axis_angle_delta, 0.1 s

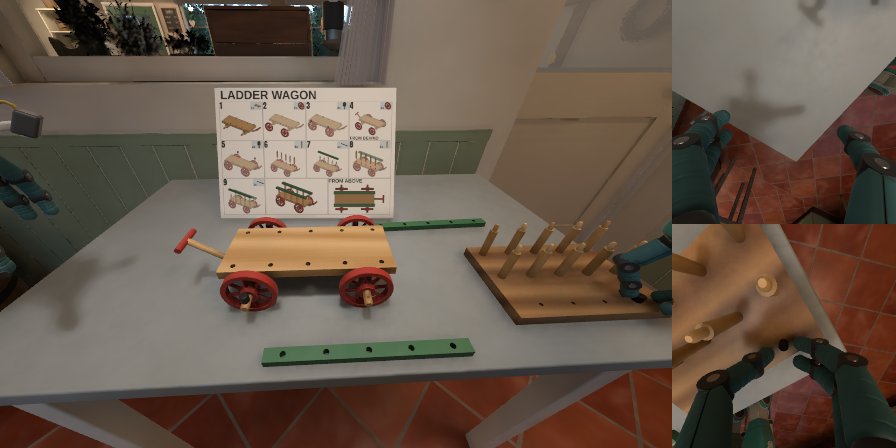R 376 -468 780, 1 -1 -100, -51 -86 0, 20, tips 0 -19 145, 12 18 147, -12 17 146. L 439 379 880, 1 0 -100, -85 -53 0, 118, tips 0 69 145, 12 -67 147, -12 -67 147. Base. Head -3 36. Camera 196 -5 1050, 81 -4 -58, -5 -100 0

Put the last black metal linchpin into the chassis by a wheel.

right position: 0.0 0.0 -0.5; rotation: 0.80 0.39 0.46 0.2; gripper: 1.1; thumb: 0.0 0.3 0.0; index: 0.0 -0.5 -0.1; middle: 0.0 -0.4 0.0
left position: 0.0 0.0 0.1; rotation: -0.20 -0.97 0.14 0.1; gripper: 11.8; thumb: 0.0 0.0 0.0; index: 0.0 0.0 0.0; middle: 0.0 0.0 0.0
head: -0.1 -0.1
